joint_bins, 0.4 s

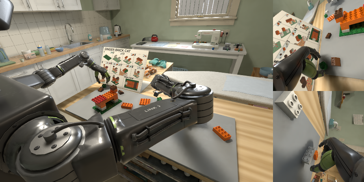R joints 89 34 -105 79 43 -108 58, 546 -366 61, -40 -65 -64, 85 -53 0, 53, tips 15 0 125, 15 93 126, 6 44 74, -10 40 66, -21 39 60. L joints 70 36 -47 47 90 -80 -59, 627 297 58, 1 -3 -100, -48 88 -3, 45, tips 15 -17 125, 24 -77 125, 7 -77 125, -10 -40 66, -21 -39 60. Torso joints 376. Base. Camera 0 -407 490, 72 47 -51, 52 -86 -6

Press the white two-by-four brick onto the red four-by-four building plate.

121 125 122 127 128 132 139 140 128 128 128 128 128 128 128 128 128 128 128 128 128 128 128 128 128 128 128 128 128 128 119 128 128 128 128 128 128 128 128 128 128 128 128 128 128 128 128 128 128 128
